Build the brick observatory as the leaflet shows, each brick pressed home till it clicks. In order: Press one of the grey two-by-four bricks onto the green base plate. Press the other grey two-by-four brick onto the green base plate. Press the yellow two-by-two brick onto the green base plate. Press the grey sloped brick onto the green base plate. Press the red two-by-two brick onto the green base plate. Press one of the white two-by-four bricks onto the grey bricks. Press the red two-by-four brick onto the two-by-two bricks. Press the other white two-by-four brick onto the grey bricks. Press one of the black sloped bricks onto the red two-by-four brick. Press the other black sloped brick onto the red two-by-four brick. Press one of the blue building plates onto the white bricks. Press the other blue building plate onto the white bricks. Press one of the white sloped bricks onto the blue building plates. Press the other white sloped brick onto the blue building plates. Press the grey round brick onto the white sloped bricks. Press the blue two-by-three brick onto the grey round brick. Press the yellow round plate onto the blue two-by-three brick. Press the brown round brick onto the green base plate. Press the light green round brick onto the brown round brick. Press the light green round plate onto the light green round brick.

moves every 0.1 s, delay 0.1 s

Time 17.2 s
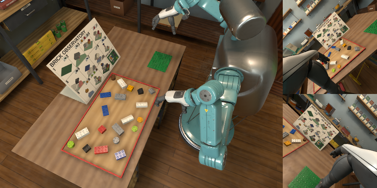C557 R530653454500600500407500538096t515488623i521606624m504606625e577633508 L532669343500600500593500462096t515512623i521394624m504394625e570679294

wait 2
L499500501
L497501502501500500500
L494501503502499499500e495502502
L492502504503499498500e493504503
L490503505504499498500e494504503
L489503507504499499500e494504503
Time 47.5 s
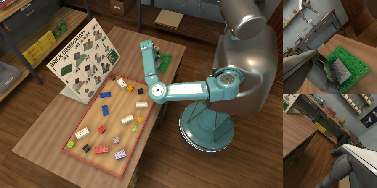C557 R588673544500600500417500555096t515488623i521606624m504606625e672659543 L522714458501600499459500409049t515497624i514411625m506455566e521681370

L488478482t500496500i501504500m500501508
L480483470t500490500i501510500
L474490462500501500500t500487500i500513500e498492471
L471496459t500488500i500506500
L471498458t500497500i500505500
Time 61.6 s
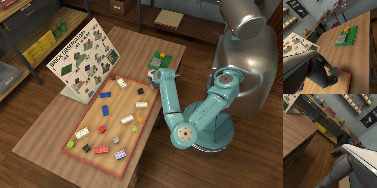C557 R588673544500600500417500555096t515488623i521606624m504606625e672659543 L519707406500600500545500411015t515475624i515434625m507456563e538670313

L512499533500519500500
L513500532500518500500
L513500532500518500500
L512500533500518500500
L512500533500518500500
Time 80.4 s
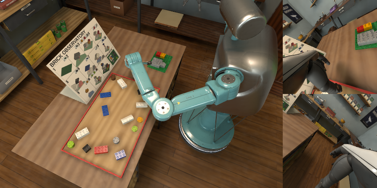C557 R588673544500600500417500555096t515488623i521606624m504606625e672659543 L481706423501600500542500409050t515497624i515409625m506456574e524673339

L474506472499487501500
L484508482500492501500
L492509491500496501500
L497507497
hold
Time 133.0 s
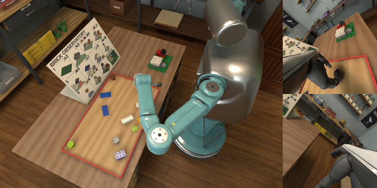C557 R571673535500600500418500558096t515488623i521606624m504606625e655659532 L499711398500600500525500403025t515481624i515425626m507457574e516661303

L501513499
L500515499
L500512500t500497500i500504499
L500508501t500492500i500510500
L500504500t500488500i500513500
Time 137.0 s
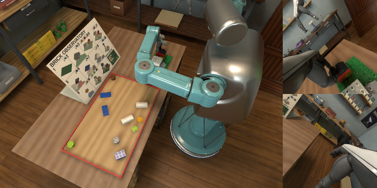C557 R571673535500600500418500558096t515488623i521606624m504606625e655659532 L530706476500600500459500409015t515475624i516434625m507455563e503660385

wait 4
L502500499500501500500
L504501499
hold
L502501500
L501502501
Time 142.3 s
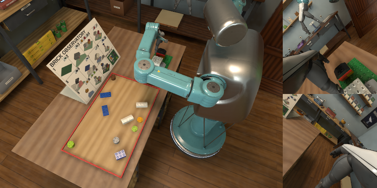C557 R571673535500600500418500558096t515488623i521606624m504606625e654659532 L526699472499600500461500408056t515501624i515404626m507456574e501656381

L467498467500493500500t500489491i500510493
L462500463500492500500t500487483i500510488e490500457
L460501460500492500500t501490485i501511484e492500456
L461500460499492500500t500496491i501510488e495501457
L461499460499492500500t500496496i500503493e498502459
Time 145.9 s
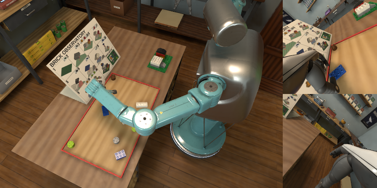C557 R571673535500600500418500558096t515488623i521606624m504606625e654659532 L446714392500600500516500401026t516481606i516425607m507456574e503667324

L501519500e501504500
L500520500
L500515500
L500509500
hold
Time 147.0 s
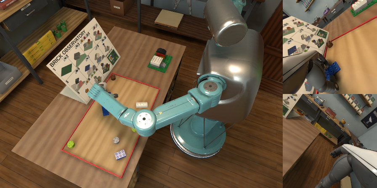C557 R571673535500600500418500558096t515488623i521606624m504606625e654659532 L447723392500600500516500401016t517475606i517432608m507456574e503669324

hold
Lt500500499i501505500m500500498
Lt500499500i500501500m500500501
Lt500496500i500503500m500500501
Lt500500501i499500500
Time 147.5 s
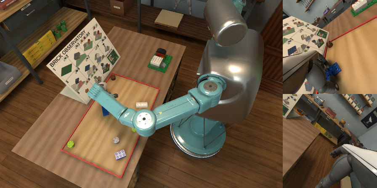C557 R571673535500600500418500558096t515488623i521606624m504606625e654659532 L447722392500600500516500401017t516477606i518434607m506456573e503669324

Lt500498500i500503499m500500499
Lt501497499i501505498m500500497
Lt501495499i501506498
Lm500500497
Lt500496498m500500497
Lm500500497
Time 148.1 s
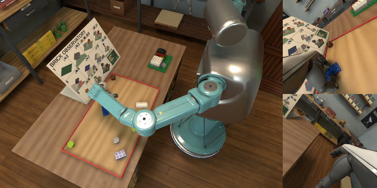C557 R571673535500600500418500558096t515488623i521606624m504606625e654659532 L447722392500600500516500401016t517476607i517434608m506456571e503669324

Lm500500497
hold
L500499501m500500497
L500495500
L500486500m500500497
L500476501
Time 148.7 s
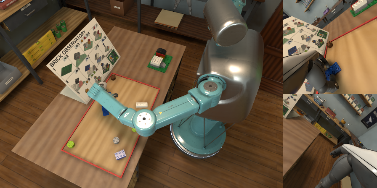C557 R571673535500600500418500558096t515488623i521606624m504606625e654659532 L447721392500600500516500401016t517475607i517433608m506456565e503668324

L508471508500497500500
L521470519500492500500m500499498
L532475528500488500500
L538484533500486500500e503486493
L540493536500484500500
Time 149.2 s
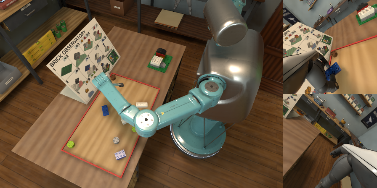C557 R571673535500600500418500558096t515488623i521606624m504606625e655659532 L456707401500600500528500404016t517475607i517433608m506455563e504661320

L542498537500484500500
L542500537501484499500
L541499537501484499500
L541500537501484499500
L541500537500484500500e487495536
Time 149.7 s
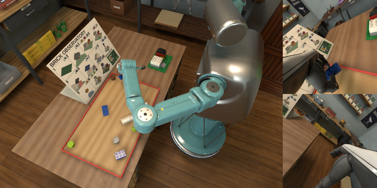C557 R571673535500600500418500558096t515488623i521606624m504606625e654659532 L478706420500600500554500416016t517475607i517433608m506455562e501659328

L541500537500484500500e487494543
L541499537500484500500e489495550
L542500537500484499500e492497555
L542500537501484499500e497497561
L541500537500484500500
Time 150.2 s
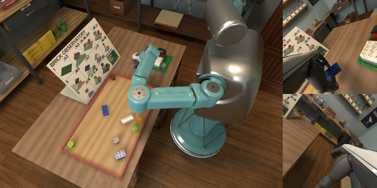C557 R571673535500600500418500558096t515488623i521606624m504606625e654659532 L500706439500600500576500435016t517475607i517433608m506455562e496657355

L541500537500484500500
L538501535500485500500
L533504530500487500500
L524507520500491500500
L512511510
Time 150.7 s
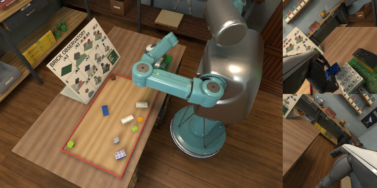C557 R571673535500600500418500558096t515488623i521606624m504606625e654659532 L520707456500600500590500456016t517475607i517433608m506455562e503658385

L503510503
Le500499500
hold
hold
hold
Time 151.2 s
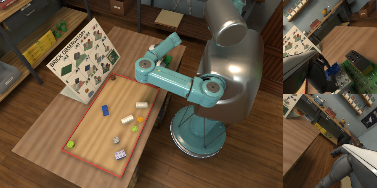C557 R571673535500600500418500558096t515488623i521606624m504606625e654659532 L521710457500600500591500458016t517475607i517433608m506455562e503659386

Lt498497498
hold
hold
L501501501500499501500
L501502501
L501502501
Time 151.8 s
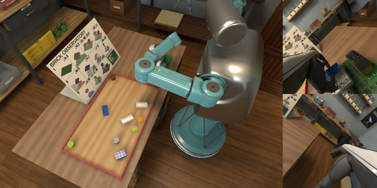C557 R571673535500600500418500558096t515488623i521606624m504606625e654659532 L522710458499600500591501459016t516475607i517433608m506455562e504659387

L500502501
hold
L500502500
L499503500
L498504501
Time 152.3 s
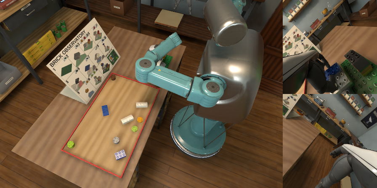C557 R571673535500600500418500558096t515488623i521606624m504606625e654659532 L522712458499600500591501459016t516475607i517433608m506455562e504660387

L499505501
L500505500
hold
hold
L500507500t500494497i502510495m500500501
L500508500t500492497i502512495
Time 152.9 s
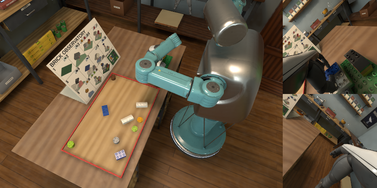C557 R571673535500600500418500558096t515488623i521606624m504606625e654659532 L521712458499600500591501459016t516475606i517433608m506455562e504660387

L500509500
L500510500t501492497
L500511499m500500499
L500510499
hold
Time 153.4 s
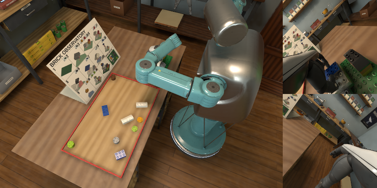C557 R571673535500600500418500558096t515488623i521606624m504606625e654659532 L521713458499600501591501459016t516475606i517433608m506455563e504661387

hold
L500503500500501499500t501494498i501509497
L500500499t500498499i500503499
L500499499t500501500i500499500
hold
L500499500t499503500i500498500
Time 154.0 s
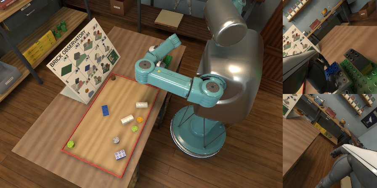C557 R571673535500600500418500558096t515488623i521606624m504606625e654659532 L521713458499600501591501458017t516475606i517432608m506455562e503661386

L500498500t499504501i499497500
L500494500t499505500i499494500m500500502
L501491500t501502500i500497500m500501506
L500489500t500505501i499493500m500502507
L500489500t500510509i499489508m500501507
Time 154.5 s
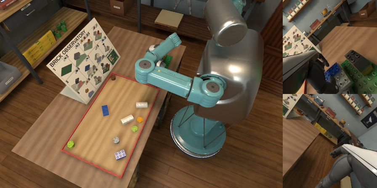C557 R571673535500600500418500558096t515488623i521606624m504606625e654659532 L522710458500600501591501458024t516480606i517427608m506456566e503659386

L500489500t499513514i498485516m500500506
L499489501t499511514i499489514
L491493505500500502500t500507508m500500503e500492500
L483497509501500503500
L480499511502500504500m500500501
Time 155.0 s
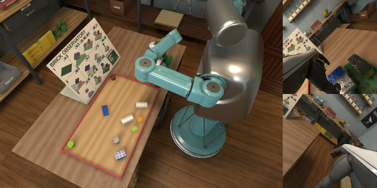C557 R571673535500600500418500558096t515488623i521606624m504606625e654659532 L519705459498600501591502458047t515495622i515411624m506457574e503656386

L481499511502500504500
L488499507
hold
L499500500
hold
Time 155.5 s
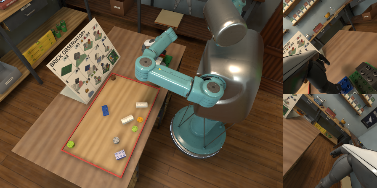C557 R571673535500600500418500558096t515488623i521606624m504606625e654659532 L513705463494600503590507458047t515496623i515411624m506457574e503656386

hold
hold
L500503500
L500506500
L500509500500499500500
L500512500
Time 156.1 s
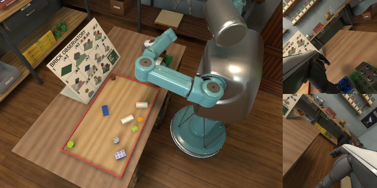C557 R571673535500600500418500558096t515488623i521606624m504606625e654659532 L513705463494600503591507458047t515496623i515411624m506457574e503657386

L500516500t500500501
L500519499
L499521499t501501501
L499523499t500502501
hold
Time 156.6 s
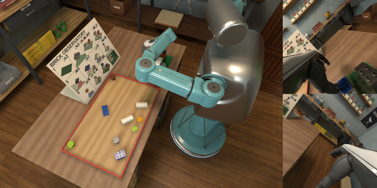C557 R571673535500600500418500558096t515488623i521606624m504606625e654659532 L513706463497600503591504458046t513495623i515411624m506457574e503657386

Lt501502501
hold
Lt502502501
hold
L500516498500500506500t502503501
L500505498500500509500e502495504
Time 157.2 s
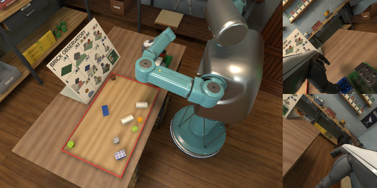C557 R571673535500600500418500558096t515488623i521606624m504606625e654659532 L513706463498600503591503458046t513495623i515411624m506457574e503658386

L500499498500500510500
L501499499t501503500
L501499500
L500499500
L500499500t499501499
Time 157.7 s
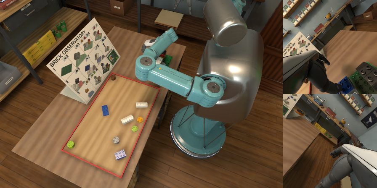C557 R571673535500600500418500558096t515488623i521606624m504606625e654659532 L512705463491600502590510458049t516497624i515411624m506457574e504655387

Lt500499500
Lt500498500
hold
Lt500499500
hold
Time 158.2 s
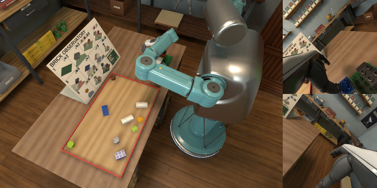C557 R571673535500600500418500558096t515488623i521606624m504606625e654659532 L512704463489599503590511458047t515496623i515411624m506457574e504655387

hold
L499496500498502494500t500498498i501501499
L499492500497505489500t500496501i501505500m500500499
L500492499498509492500t500501500i500501498m500499500
L502495498499512497500t500499500i499500500
L503497498500515499500t500496500i500503500m500500499
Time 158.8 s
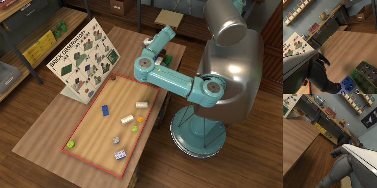C557 R571673535500600500418500558096t515488623i521606624m504606625e654659532 L513702462500600500585500448045t516494623i515413623m506456574e502655383

L504499499500518500500t500492500i500507500m500500497
L504500498500519500500e495500485
L504500498500518500500i500503500m500500497e495500485
L504501498500518500500t500499500m500500497e495501484
L504501498500519499500t500507499i500493500m500500503
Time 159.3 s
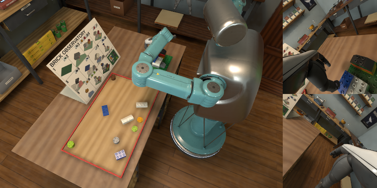C557 R571673535500600500418500558096t515488623i521606624m504606625e654659532 L515701462499600500564500423034t515487623i515420623m506456570e500655376

L504500498500519499500t500505501i500497500m500500503
L504500498500518500500t500499501i500502499m501500500
L504500499500518500500t500496501m500500497
L504500498500518500500
L504500498501518500500m500500497
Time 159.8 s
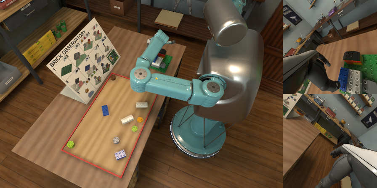C557 R571673535500600500418500558096t515488623i521606624m504606625e654659532 L517701461500600500535500406035t515488624i515420622m506456570e498657370

L504501498500519499500m500500497
L504501498500519499500i500499500m500500497
L504500498500518500500t500501500m500500497e499500494
L504500498500518500500m500500497
L504500498500518500500
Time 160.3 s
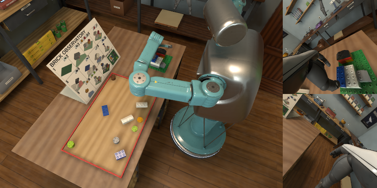C557 R571673535500600500418500558096t515488623i521606624m504606625e654659532 L520701459500600500502500400035t515488624i515419622m506456565e497658366

L504500498500519500500m500499498
L504500498500519500500
L504500498500518500500
L504500499500518500500
L503500499500516500500
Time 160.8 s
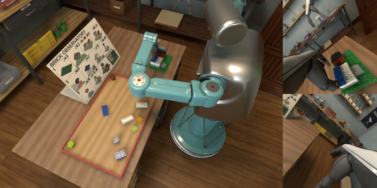C557 R571673535500600500418500558096t515488623i521606624m504606625e654659532 L522701458500600501469500405036t515488624i515419622m506455563e497661366

L503501499500513500500
L502501499500508500500
L501501499499505500500
hold
L500502500
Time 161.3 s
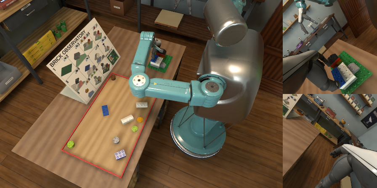C557 R571673535500600500418500558096t515488623i521606624m504606625e654659532 L522701458500600500455500411036t515488624i515419622m506455563e498663368

hold
hold
hold
L499502499t500501500i500499501m500500501
L499505498501501500500t500504500i500495502m500501505
L499508498t500508500i500492503m500501508
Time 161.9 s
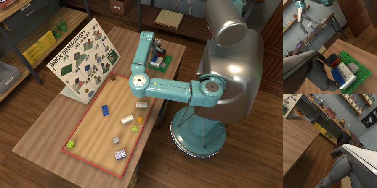C557 R571673535500600500418500558096t515488623i521606624m504606625e654659532 L522702458500600500455500411037t515488624i515418623m506455564e498664367

L499508499t500508500i500492502m500500507
L500505500m500500506
L500502500
hold
hold
